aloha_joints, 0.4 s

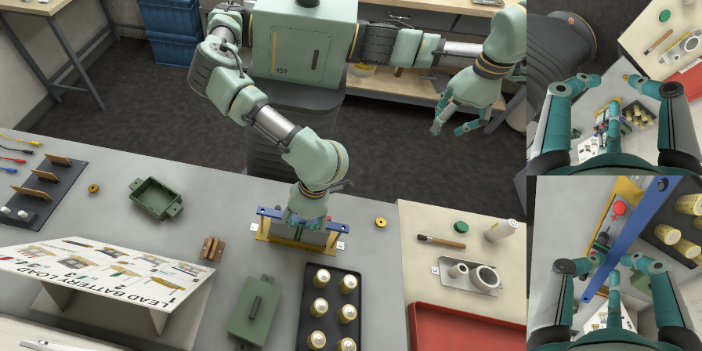R joints 106 -8 -111 63 -93 93 -143, 533 98 144, 0 0 -100, 100 1 0, 23, tips 0 -23 147, 16 9 145, -14 9 145. L joints 120 79 -80 126 -130 161 59, 286 389 299, 0 0 -100, 26 96 0, 46, tips 0 31 146, 26 -15 146, -27 -16 146. Torso joints 368. Base. Camera 859 58 776, -56 -11 -82, -22 98 2
[2.098, 1.377, -1.391, 2.201, -2.275, 2.802, 1.030, 0.32, 0.000, 0.031, 0.146, 0.026, -0.015, 0.146, -0.027, -0.016, 0.146, 1.850, -0.132, -1.941, 1.104, -1.615, 1.614, -2.498, 0.16, 0.000, -0.023, 0.147, 0.016, 0.009, 0.145, -0.014, 0.009, 0.145, 0.368, 0.000, 0.000, 0.000]

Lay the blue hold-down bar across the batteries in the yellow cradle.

[2.098, 1.377, -1.391, 2.201, -2.275, 2.802, 1.030, 0.32, 0.000, 0.031, 0.146, 0.026, -0.015, 0.146, -0.027, -0.016, 0.146, 1.841, -0.131, -1.943, 1.107, -1.619, 1.605, -2.491, 0.05, 0.000, -0.017, 0.145, 0.016, 0.006, 0.145, -0.014, 0.004, 0.144, 0.368, 0.000, 0.000, 0.000]
